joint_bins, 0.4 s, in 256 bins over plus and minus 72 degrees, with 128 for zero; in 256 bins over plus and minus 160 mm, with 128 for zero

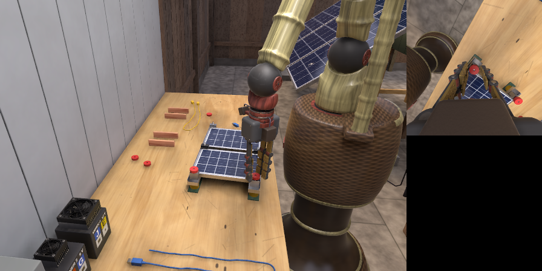R joints -63 6 41 102 0 31 -77, 243 413 86, 0 0 -100, 65 76 0, 34. Torso joints 181. Base. Camera 136 1117 584, 32 -82 -47, -93 -36 -1

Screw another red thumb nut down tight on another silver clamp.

128 128 128 128 128 128 37 67 128 128 128 128
